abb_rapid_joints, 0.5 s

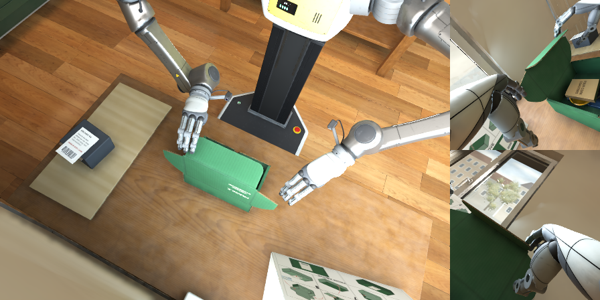R joints 79 49 -122 112 -38 -79 138, 654 -95 206, 77 21 -61, 58 17 79, 76, tips 11 7 133, 24 99 135, 6 99 135, -11 96 131. L joints 72 77 -103 120 -4 -27 98, 616 227 186, 26 -13 -96, -84 46 -29, 84, tips 10 -1 134, 25 -101 136, 6 -101 135, -11 -101 132. Torso joints 754. Base. Camera 1013 119 989, -44 -14 -88, -45 89 9
T_ROB_R: MoveAbsJ [78.9,49.5,-122.3,112.2,-37.8,-79.4,138.3], vmax, fine, tool0;
T_ROB_R: g_MoveTo 75.8;
T_ROB_R: Set_thumb [11.5,6.8,133.5];
T_ROB_R: Set_index [24.4,98.9,134.6];
T_ROB_R: Set_middle [6.0,98.6,135.0];
T_ROB_R: Set_ring [-11.1,95.7,131.3];
T_ROB_L: MoveAbsJ [71.5,77.5,-103.4,120.4,-3.7,-27.1,97.6], vmax, fine, tool0;
T_ROB_L: g_MoveTo 84.4;
T_ROB_L: Set_thumb [10.4,-0.6,134.2];
T_ROB_L: Set_index [24.8,-101.2,135.7];
T_ROB_L: Set_middle [6.4,-101.2,135.4];
T_ROB_L: Set_ring [-11.2,-101.5,131.6];
Set_torso [754.3];
Set_base [0.0,0.0,0.0];

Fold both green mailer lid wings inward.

T_ROB_R: MoveAbsJ [76.9,57.5,-119.3,105.3,-49.8,-65.0,147.0], vmax, fine, tool0;
T_ROB_R: g_MoveTo 87.8;
T_ROB_R: Set_thumb [10.2,0.2,133.6];
T_ROB_R: Set_index [24.5,102.2,134.7];
T_ROB_R: Set_middle [6.6,102.1,135.2];
T_ROB_R: Set_ring [-11.0,102.3,131.3];
T_ROB_L: MoveAbsJ [45.9,74.5,-76.9,111.0,-40.8,-28.1,120.5], vmax, fine, tool0;
T_ROB_L: g_MoveTo 98.1;
T_ROB_L: Set_thumb [8.9,6.0,134.3];
T_ROB_L: Set_index [24.9,-108.5,135.6];
T_ROB_L: Set_middle [6.4,-108.9,135.5];
T_ROB_L: Set_ring [-11.3,-108.9,131.6];
Set_base [0.0,-0.1,0.0];
